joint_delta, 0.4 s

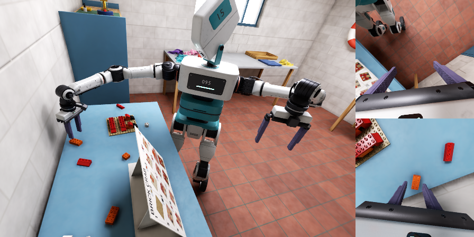R joints 66 71 -66 54 -99 86 -107, 435 -657 840, 0 -5 -100, 100 -4 0, 52. L joints 114 63 -89 101 -74 110 -139, 420 340 1070, 0 0 -100, 0 100 0, 128. Torso joints 332. Base. Camera 1047 -11 1533, -81 -10 -58, -21 97 12

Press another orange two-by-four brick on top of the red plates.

R496477450455519442489500 L500500500499500500500500 B500500500
